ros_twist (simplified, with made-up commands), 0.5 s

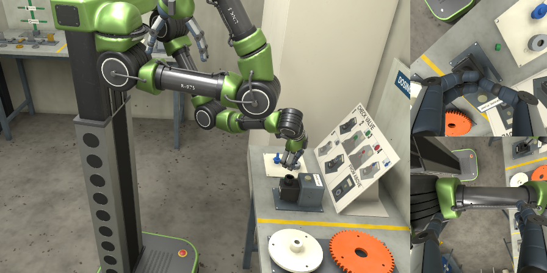R 237 -245 1489, 0 0 -100, 100 0 0, 126, tips 0 -74 146, 12 74 147, -12 74 147. L 603 28 988, 0 1 -100, 53 85 1, 0, tips 0 9 130, 12 -8 131, -12 -8 130. Base. Camera 481 -1117 1802, -15 83 -53, 98 20 3

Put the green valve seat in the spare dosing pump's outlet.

right_twist: {linear: {x: 0.000, y: 0.000, z: 0.000}, angular: {x: 0.00, y: 0.00, z: 0.00}}
right_gripper: {position: 0.126}
right_thumb: {thumb_x: 0.000, thumb_y: 0.000, thumb_z: 0.000}
right_index: {index_x: 0.000, index_y: 0.000, index_z: 0.000}
right_middle: {middle_x: 0.000, middle_y: 0.000, middle_z: 0.000}
left_twist: {linear: {x: -0.010, y: 0.094, z: -0.048}, angular: {x: 0.00, y: 0.00, z: 0.02}}
left_gripper: {position: 0.027}
left_thumb: {thumb_x: 0.000, thumb_y: 0.031, thumb_z: 0.000}
left_index: {index_x: 0.000, index_y: -0.032, index_z: 0.000}
left_middle: {middle_x: 0.000, middle_y: -0.035, middle_z: 0.000}
cmd_vel: {linear: {x: 0.000, y: 0.000}, angular: {z: 0.000}}
